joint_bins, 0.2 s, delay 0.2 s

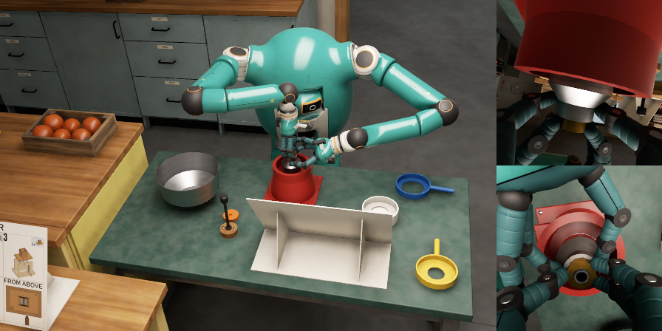R joints 110 45 -74 128 95 -87 120, 326 -27 917, 1 0 -100, 97 -23 0, 23, tips 0 -20 145, 12 20 146, -12 21 146. L joints 65 67 -67 132 -81 16 62, 332 -21 894, 0 -94 -34, 98 6 -17, 63, tips 0 26 145, 12 -31 146, -12 -79 144. Torso joints 423. Base. Camera 1942 120 2101, -78 -15 -60, -11 99 -9

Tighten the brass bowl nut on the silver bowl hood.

128 128 128 128 128 128 148 17 128 128 128 128 128 128 128 128 128 128 128 128 128 128 128 128 97 128 128 128 128 128 128 128 128 128 128 128 128 128
